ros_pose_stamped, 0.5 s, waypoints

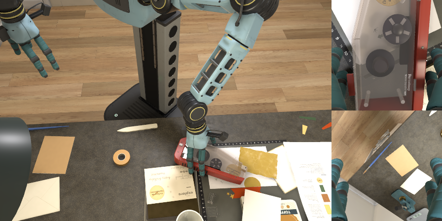R 465 92 312, 0 0 -100, 0 100 0, 112, tips 19 -66 131, 19 66 131, -19 66 131, -19 -66 131. L 261 555 30, -2 28 -96, 94 33 8, 112, tips 19 66 131, 19 -66 131, -19 -66 131, -19 66 131. Camera 643 733 829, -44 -39 -81, -66 75 0
right_pose: {position: {x: 0.4653, y: 0.0923, z: 0.3118}, orientation: {x: 0.001, y: -1.000, z: 0.001, w: 0.001}}
right_gripper: {position: 0.1117}
right_thumb: {thumb_x: 0.0186, thumb_y: -0.0658, thumb_z: 0.1312}
right_index: {index_x: 0.0186, index_y: 0.0657, index_z: 0.1312}
right_middle: {middle_x: -0.0186, middle_y: 0.0657, middle_z: 0.1312}
right_ring: {ring_x: -0.0186, ring_y: -0.0657, ring_z: 0.1312}
left_pose: {position: {x: 0.2613, y: 0.5552, z: 0.0301}, orientation: {x: -0.568, y: -0.810, z: -0.112, w: 0.089}}
left_gripper: {position: 0.1117}
left_thumb: {thumb_x: 0.0186, thumb_y: 0.0661, thumb_z: 0.1310}
left_index: {index_x: 0.0186, index_y: -0.0661, index_z: 0.1310}
left_middle: {middle_x: -0.0186, middle_y: -0.0661, middle_z: 0.1310}
left_ring: {ring_x: -0.0186, ring_y: 0.0661, ring_z: 0.1310}

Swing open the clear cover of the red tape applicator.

right_pose: {position: {x: 0.4654, y: 0.0925, z: 0.3120}, orientation: {x: 0.001, y: -1.000, z: 0.000, w: 0.001}}
left_pose: {position: {x: 0.2596, y: 0.5540, z: 0.0321}, orientation: {x: -0.568, y: -0.811, z: -0.110, w: 0.087}}
left_gripper: {position: 0.1087}
left_thumb: {thumb_x: 0.0186, thumb_y: 0.0596, thumb_z: 0.1310}
left_index: {index_x: 0.0186, index_y: -0.0596, index_z: 0.1310}
left_middle: {middle_x: -0.0186, middle_y: -0.0596, middle_z: 0.1310}
left_ring: {ring_x: -0.0186, ring_y: 0.0597, ring_z: 0.1310}
